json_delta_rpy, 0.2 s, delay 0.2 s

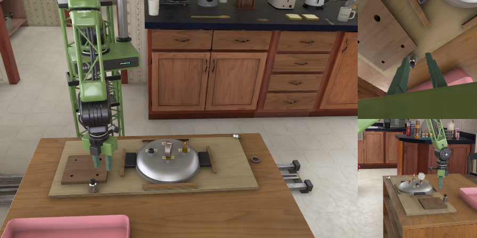R 831 -109 99, 0 1 -100, 63 78 1, 37. Base. Camera 1705 -204 889, -76 34 -55, 38 93 4

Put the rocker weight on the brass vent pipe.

{"arm": {"position": {"x": 3.1, "y": -9.0, "z": -4.1}, "rotation": {"roll": -0.2, "pitch": 0.6, "yaw": 3.2}}}
